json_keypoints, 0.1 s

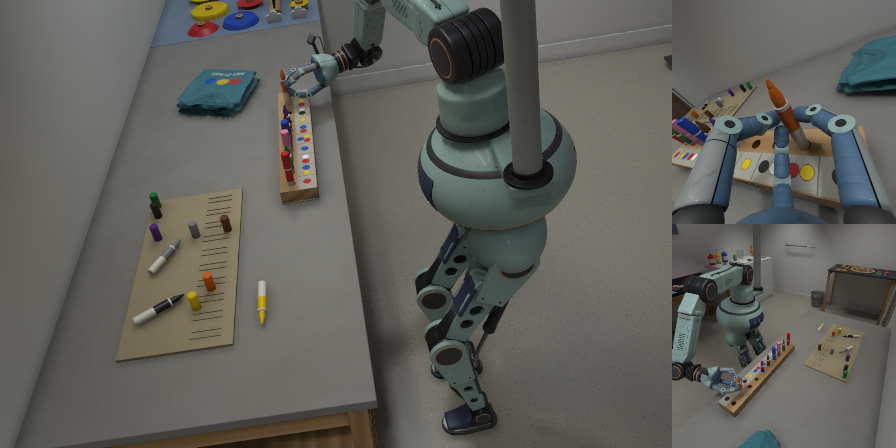R 385 -472 876, 92 37 -13, 12 -57 -81, 14, tips 0 -13 144, 18 10 147, -11 3 143. Base. Camera 226 1161 1720, 4 -77 -64, -99 5 -13
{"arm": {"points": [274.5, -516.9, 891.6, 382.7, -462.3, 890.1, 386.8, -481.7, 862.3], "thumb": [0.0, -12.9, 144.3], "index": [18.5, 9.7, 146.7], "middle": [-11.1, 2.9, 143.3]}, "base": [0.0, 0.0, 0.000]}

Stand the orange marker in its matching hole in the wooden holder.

{"arm": {"points": [274.5, -516.8, 892.8, 383.3, -466.3, 882.0, 385.3, -478.2, 865.6], "thumb": [0.0, -11.4, 143.8], "index": [8.5, 2.6, 142.2], "middle": [-8.1, 6.5, 142.8]}, "base": [0.0, 0.2, 0.000]}
